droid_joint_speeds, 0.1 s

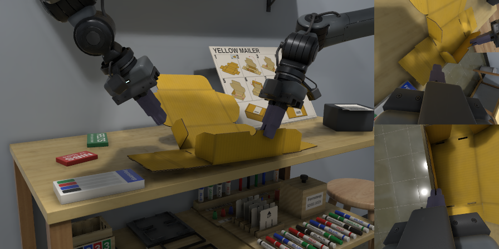R joints 17 41 -64 113 -52 -39 32, 252 -54 67, 1 43 -90, 100 0 2, 2. L joints 41 66 -82 111 -40 2 77, 318 193 117, -3 -61 -80, -68 -58 46, 0. Torso joints 549. Base. Camera -326 535 254, 83 -52 -21, -54 -84 0

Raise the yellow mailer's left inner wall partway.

[-0.10, 0.23, 0.10, 0.08, 0.20, 0.42, -0.22, 1.00, -0.13, 0.31, -0.02, -0.26, 0.34, 0.60, 0.70, 1.00, -0.002, 0.000, 0.000, 0.00]
